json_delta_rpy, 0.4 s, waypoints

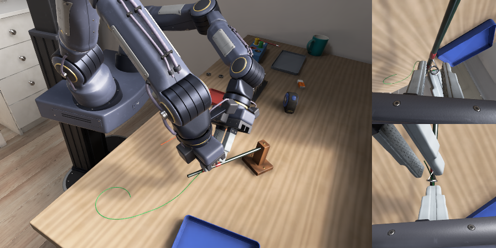R 490 -370 853, 21 27 -94, 79 -61 0, 0. L 510 -333 856, -11 -71 -69, 74 -53 42, 22. Camera 531 -775 1300, -18 76 -63, 96 28 6

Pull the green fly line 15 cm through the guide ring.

{"right": {"position": {"x": 0.0, "y": 0.1, "z": 0.0}}, "left": {"position": {"x": -0.8, "y": 0.4, "z": -0.1}, "rotation": {"roll": 0.1, "pitch": 0.1, "yaw": 0.5}, "grip": 0.00}}
